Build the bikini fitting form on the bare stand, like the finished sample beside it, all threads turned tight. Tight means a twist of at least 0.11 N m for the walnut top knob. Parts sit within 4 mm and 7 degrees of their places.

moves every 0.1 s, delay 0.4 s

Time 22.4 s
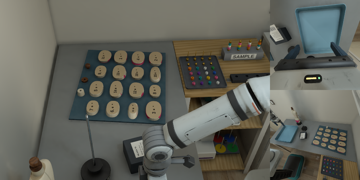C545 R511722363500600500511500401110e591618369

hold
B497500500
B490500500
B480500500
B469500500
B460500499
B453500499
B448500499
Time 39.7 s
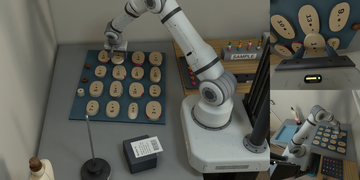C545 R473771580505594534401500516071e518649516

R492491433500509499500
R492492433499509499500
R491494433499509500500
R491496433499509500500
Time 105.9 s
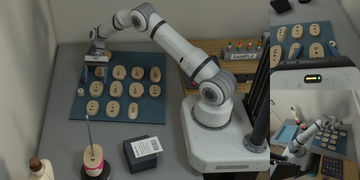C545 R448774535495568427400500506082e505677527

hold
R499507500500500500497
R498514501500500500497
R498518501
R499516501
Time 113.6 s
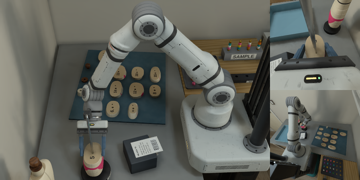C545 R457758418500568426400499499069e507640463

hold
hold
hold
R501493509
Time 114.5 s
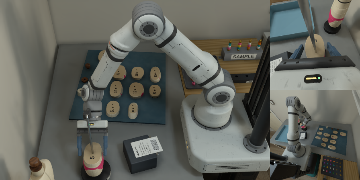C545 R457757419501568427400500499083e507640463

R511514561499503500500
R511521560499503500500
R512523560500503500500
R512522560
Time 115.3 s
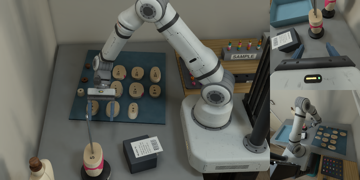C545 R462757463496567425400500505078e511640489

R510522546501500499500
R507525533
R504523517
R502518507501500500500
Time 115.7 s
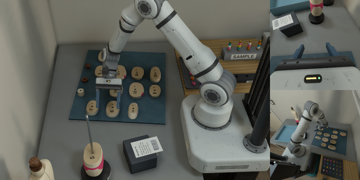C545 R467766488495567426400500506078e511647505

R500509502
R500503500
hold
hold
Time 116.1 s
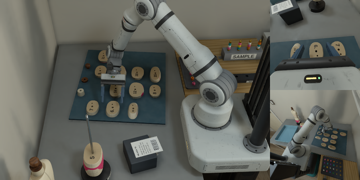C545 R470775502495567426400500507078e510656516

R498507500500500500497
R497514500500500500497
R498518500
R500517500
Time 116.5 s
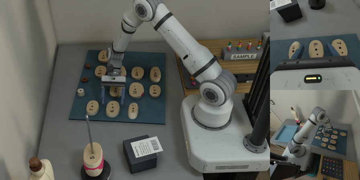C545 R470777503495568427400500507078e510658516

R500515500
R500512500
R500507500
hold
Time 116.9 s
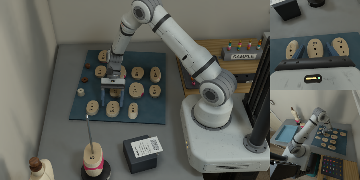C545 R469782503496568427400500506075e508661518

hold
R500501500501500500486
hold
hold
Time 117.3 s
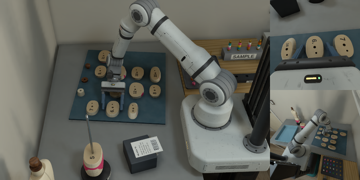C545 R469787503495568427400500507075e506665519

hold
hold
hold
hold
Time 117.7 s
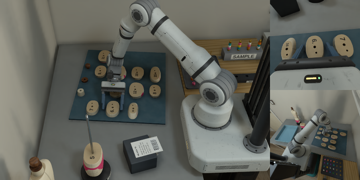C545 R469787503495568427400500507071e506665519

hold
R500489499
R500475498
R500459494500499500500
R501450487500497500500
R501443478499495500500
R501439471499494501500
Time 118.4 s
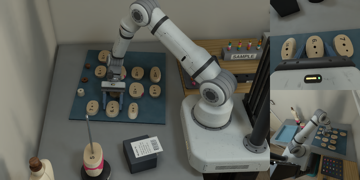C545 R469786503495568427400500507065e506664518

R501437467500494501500
R501437466500494501500
R500438465499494501500
R499439465499494501500
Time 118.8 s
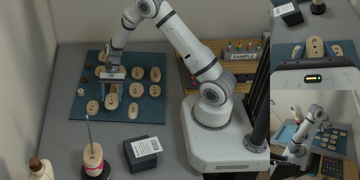C545 R470767498498569427400500503065e513649510

R498439463500495501500
R497439462500496501500
R496441461500497501500
R494443460500498501500
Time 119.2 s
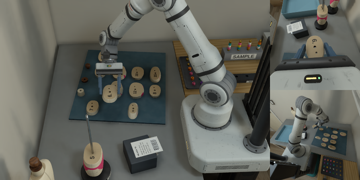C545 R470741484502569428400498495065e523633495

R491446456501500502500
R488451452501503502500
R484462447502506502500
R480475443502508502500
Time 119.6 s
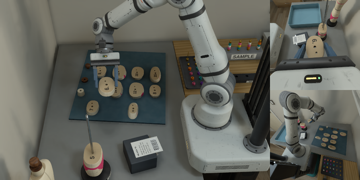C545 R469716469506570428401497489065e536623481

R481488440502507502500
R485499441501505501500
R490506450500503501500
R493510462
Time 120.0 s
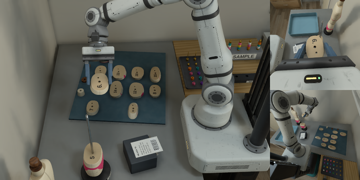C545 R464697449502572430400495492065e546618471

R495512475
R497512485
R498508493
hold
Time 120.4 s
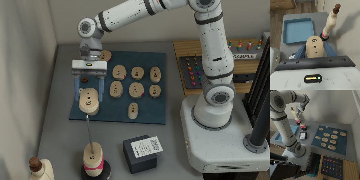C545 R458694426496573432400493499065e547617465

hold
hold
R501499500501499504500
R502498500501497507500
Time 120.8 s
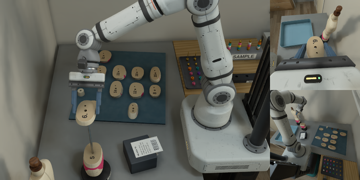C545 R457699418495573432400493499064e544618463

R503499500
R502502499500499502500
R500507499
R501510499
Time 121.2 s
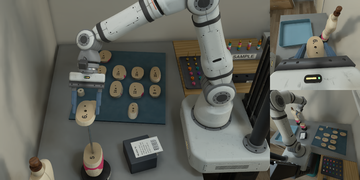C545 R457698418493573432401489498064e545618463

R501511500
R500511500
R500514501496500496500
R500517501493500493500
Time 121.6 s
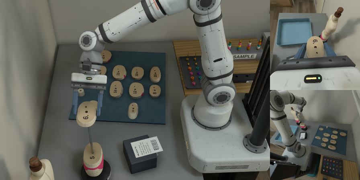C545 R458700418492573432401486497064e546618463

R499523501494500494500
R499527501
R501535500
R500542500
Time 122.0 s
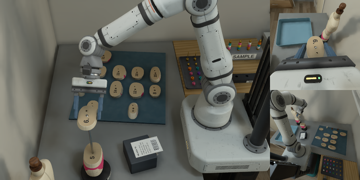C545 R458705418494571430401489497064e543619463

R500547500
R500548501
R500548501
R500548501
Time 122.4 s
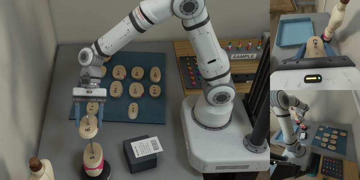C545 R458718418497568427400493497064e535622463

R500548501
R500545501501500500500
R500531501
R501516501
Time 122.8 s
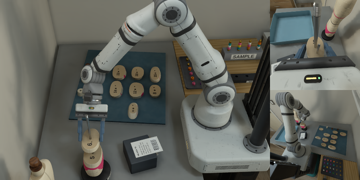C545 R457737418497568427400493497064e523628463

hold
hold
hold
R500501501501500499515
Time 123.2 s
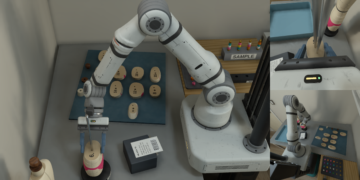C545 R457753418497568427400493497064e512636463

R500500501
hold
R500498499500500500500
hold
hold
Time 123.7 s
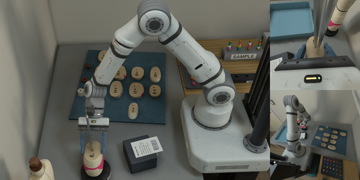C545 R457753418497568427400492497066e511637463

hold
R500494510
R500487522
R499480539500499500500
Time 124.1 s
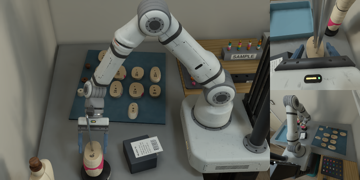C545 R457753418497569427400493497079e511636462

R499479551500498500493
R497489560500496499500
R497502563499493499500
R496515564499492498500
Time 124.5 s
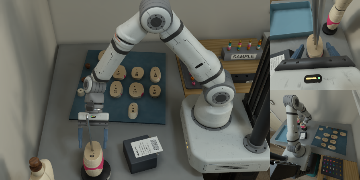C545 R457750424497569427400493497079e513635465

R495522564500492498500
R495525563500494498500
R493525562
R491526561501501498500
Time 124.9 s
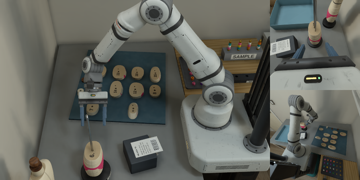C545 R456747448503568427401494490072e514635476

R490526561501505498500
R487526560501510498500
R486527556500514498500
R488529544500513498500
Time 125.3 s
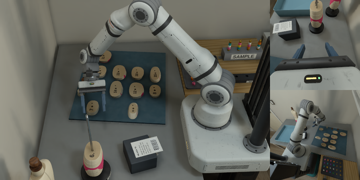C545 R453757474509568427401496484072e506646491

R491530531501510499500
R494525517501506500500
R497518507
R499510501
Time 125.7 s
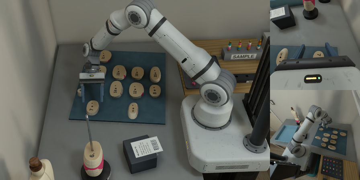C545 R448768498501568426400500499072e502659507

hold
R501500500500501500500
R501499500
hold
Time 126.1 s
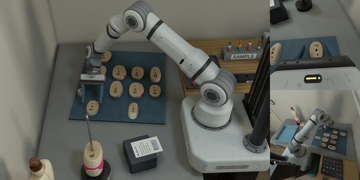C545 R446777504496568427400500506072e500667513

hold
hold
R498507501500500500497
R497514501
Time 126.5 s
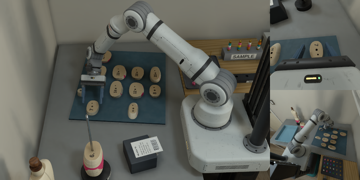C545 R446777504495568427400500507072e500668513

R498518501
R499517500
R500515500
R500513500
R500507500
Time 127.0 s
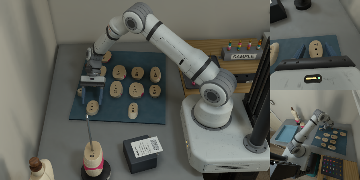C545 R445780504495568427400500506069e499670514

R501502500
hold
R501501500500500500486
hold
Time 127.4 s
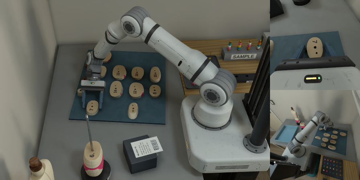C545 R445786504495568427400500506069e497675515

hold
hold
hold
R500501499501500500495
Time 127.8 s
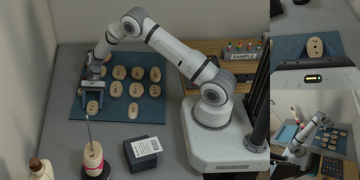C545 R445787504495568427400500507067e497675515

hold
hold
hold
R500489499
R500475498500501500500
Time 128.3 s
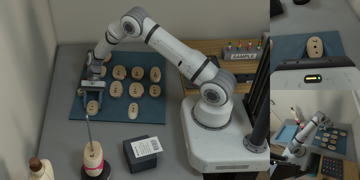C545 R445787504495568427400500507059e497675515

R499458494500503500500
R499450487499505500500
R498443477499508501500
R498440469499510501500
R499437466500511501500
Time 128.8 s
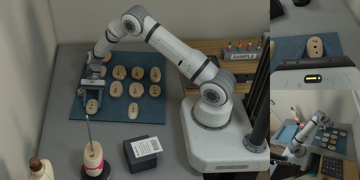C545 R445782504495568427400500507059e498671514

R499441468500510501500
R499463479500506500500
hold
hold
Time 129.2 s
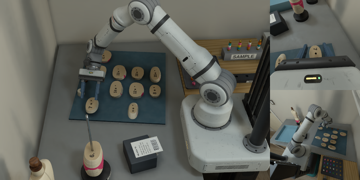C545 R445760496486568428402499518054e507652506

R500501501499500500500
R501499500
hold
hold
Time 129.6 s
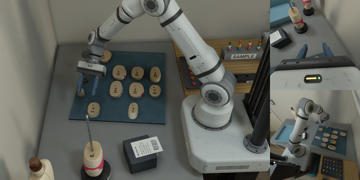C545 R444744487479568430404498527054e515640497

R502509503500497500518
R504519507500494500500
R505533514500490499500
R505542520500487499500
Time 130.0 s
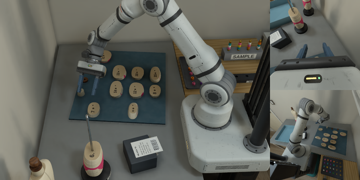C545 R444744487479568429404499527054e515640497

R506546524500486499500
R505545526500488500500
R504540520501491500500
R503534513501495500500
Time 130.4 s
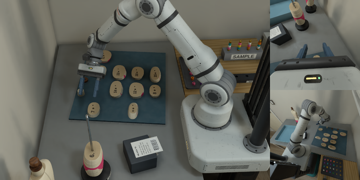C545 R445751490485568428402499520054e511645500

R502525506
R501517503500499500500
R500508500
hold
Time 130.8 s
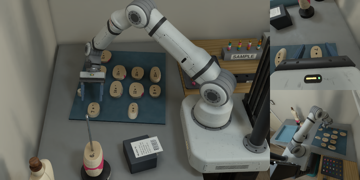C545 R447770499498568426400500503072e502661510

hold
hold
R499506501500501500497
R498513502
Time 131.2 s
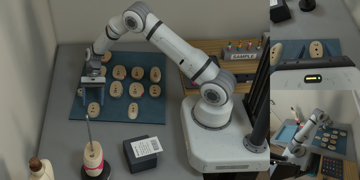C545 R448777501500568427400500500072e499668512

R498518501
R499517501
R500515500
R501512500
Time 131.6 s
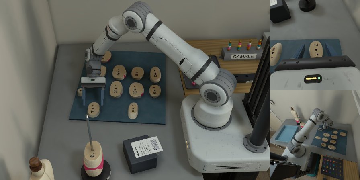C545 R448778501500568427400500501070e499668512

R501507500
R500502500
hold
R500501499501500500486
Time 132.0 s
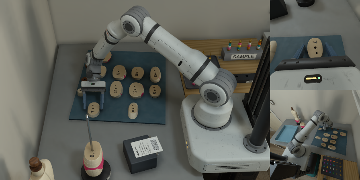C545 R447785501499568427400500501069e497673513

hold
hold
R500501500
hold
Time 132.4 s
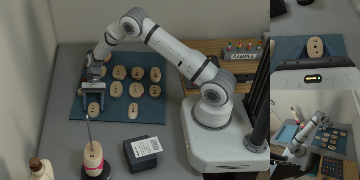C545 R447787501499568427400500501069e496674514

hold
R500501500500500500495
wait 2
R500489500
R500475499500501500500
R499458495500503500500
R498449489500507500500
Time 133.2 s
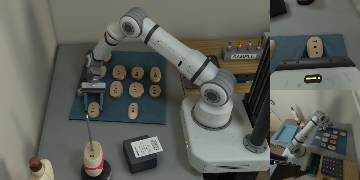C545 R447787501499568427400500501059e496674514

R495442482500512501500
R494438475500516501500
R494435472500516501500
R495435470500515501500
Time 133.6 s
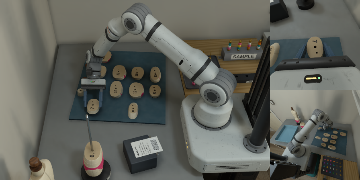C545 R447778501498568427400500503059e499667512

R496437469500514501500
R497438468500512501500
R499438466500510501500
R500439465500507501500
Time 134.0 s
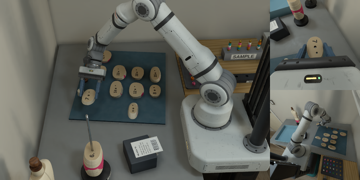C545 R445753491483569429403499522059e511646501

R503441461501503501500
R505444458502498501500
R510449453502491500500
R514454449502484500500
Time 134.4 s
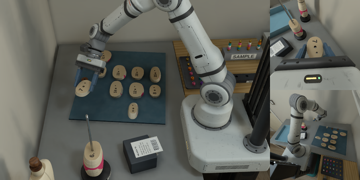C545 R444728478469569434408497539059e527629487

R519465443503476501500
R521476439503472501500
R519489437502477501500
R514499440501486500500
